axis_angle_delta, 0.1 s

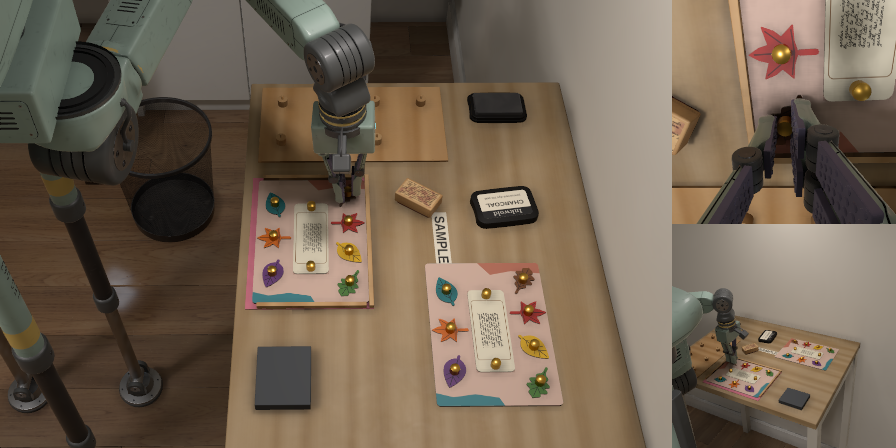R 570 53 28, 6 1 -100, -100 5 -6, 10. Base. Camera 547 -791 1016, 0 61 -79, 100 0 0

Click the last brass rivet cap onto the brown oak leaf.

position: 0.0 0.0 -0.7; gripper: 0.0
base: 0.0 0.0 0.0
